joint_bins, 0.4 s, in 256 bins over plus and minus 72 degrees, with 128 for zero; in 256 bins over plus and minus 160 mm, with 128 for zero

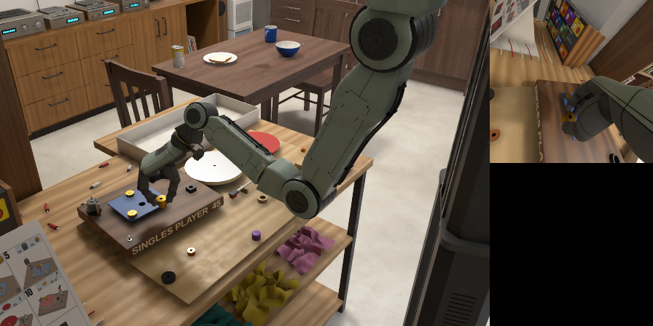R joints 20 14 98 25 -84 -41, 618 -92 122, -1 0 -100, 91 41 -1, 19, tips 20 36 148, 31 74 150, 7 75 149, -14 50 68. Torso joints 734. Base. Camera 56 831 869, 28 -81 -52, -94 -33 0

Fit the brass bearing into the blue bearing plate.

125 144 105 127 136 127 9 128 128 128 128 128 128 128 128 128 128 129 128 128 128 128 128
